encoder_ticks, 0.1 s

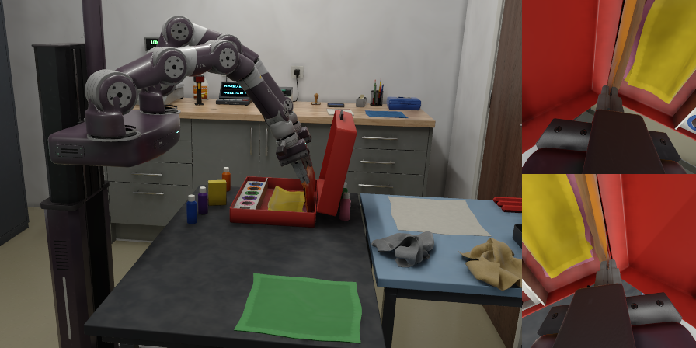R joints -42 68 3 68 -39 28 -14, 538 157 129, 43 -1 -90, 90 -1 43, 3. L joints 22 23 72 46 31 14 -141, 542 355 133, 44 5 -90, -90 2 -44, 4. Torso joints 810. Base. Camera 569 -1372 586, -11 95 -28, 99 12 1
1567,2816,2086,2818,1602,2364,1886,3,2298,2315,2872,2576,2398,2204,442,4,810,0,0,2048

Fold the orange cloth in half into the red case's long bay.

1554,2803,2116,2843,1557,2342,1949,0,2298,2309,2887,2603,2381,2177,455,6,810,0,0,2048
